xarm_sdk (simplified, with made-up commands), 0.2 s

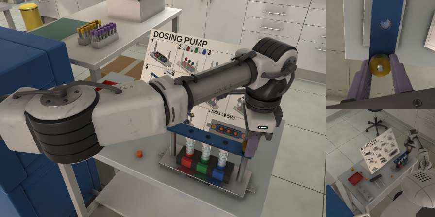R 634 -551 139, -1 0 -100, 93 36 -1, 27. Base. Camera 167 -597 579, 68 41 -61, 50 -86 -1
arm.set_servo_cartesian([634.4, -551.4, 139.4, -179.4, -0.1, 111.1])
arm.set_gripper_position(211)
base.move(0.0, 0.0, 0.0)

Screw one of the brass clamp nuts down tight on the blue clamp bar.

arm.set_servo_cartesian([633.6, -547.9, 140.4, -179.0, 0.3, 83.1])
arm.set_gripper_position(156)
